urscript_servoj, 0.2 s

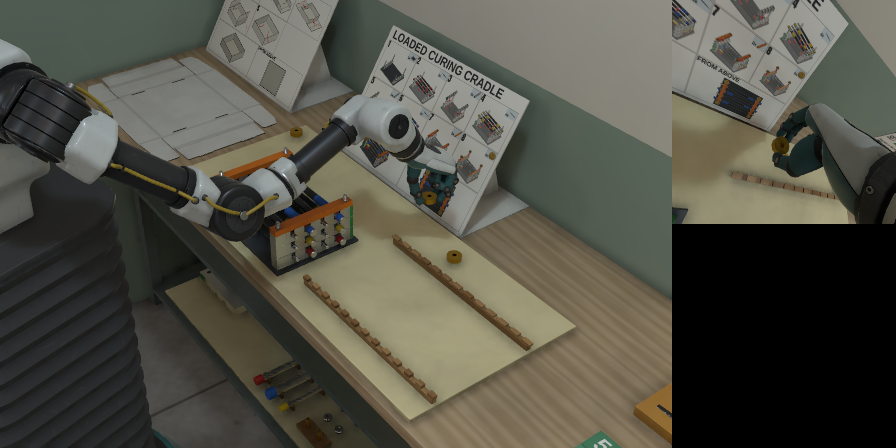R joints 42 22 68 7 -73 17, 621 -450 123, 0 0 -100, 90 -43 0, 23, tips 14 28 124, 23 66 125, 6 66 125, -10 42 56, -22 42 51. Torso joints 348. Base. Camera -617 -1262 1138, 62 52 -59, 64 -77 0
servoj([0.7270, 0.3767, 1.1842, 0.1160, -1.2733, 0.2892])
rq_move(195)
set_thumb([0.014, 0.028, 0.124])
set_index([0.023, 0.066, 0.125])
set_middle([0.006, 0.066, 0.125])
set_ring([-0.010, 0.042, 0.056])
set_little([-0.022, 0.042, 0.051])
set_torso([0.348])
set_base([0.000, 0.000, 0.0000])

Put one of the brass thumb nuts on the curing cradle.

servoj([0.6313, 0.3737, 1.4525, 0.1557, -1.4403, 0.2849])
rq_move(234)
set_thumb([0.016, 0.040, 0.121])
set_index([0.023, 0.060, 0.124])
set_middle([0.006, 0.061, 0.123])
set_little([-0.021, 0.042, 0.051])
set_base([0.000, 0.000, -0.0001])
